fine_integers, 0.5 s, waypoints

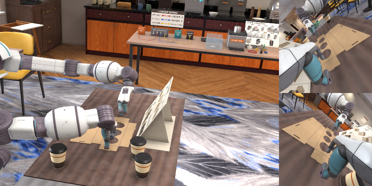R 933 -35 38, 8 8 -99, -12 99 7, 28, tips 24 25 133, 25 91 135, 9 55 93. L 890 316 32, 9 -5 -99, -13 99 -6, 28, tips 24 -25 134, 25 -92 135, 9 -55 92. Base. Camera 1419 -1410 921, -23 90 -38, 96 27 6
93252,-3473,3799,-1792,30523,1108,2796,2445,2464,13314,2471,9146,13501,868,5456,9317,88965,31559,3218,-2051,30441,-872,2774,2379,-2511,13357,2473,-9179,13487,881,-5470,9243,0,0,0

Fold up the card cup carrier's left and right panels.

93008,-2901,382,-1791,30525,1107,2805,2448,2460,13307,2471,9161,13464,869,5462,9342,88712,31217,428,-2042,30439,-906,2769,2381,-2506,13350,2403,-9160,13544,881,-5466,9235,-1,1,0
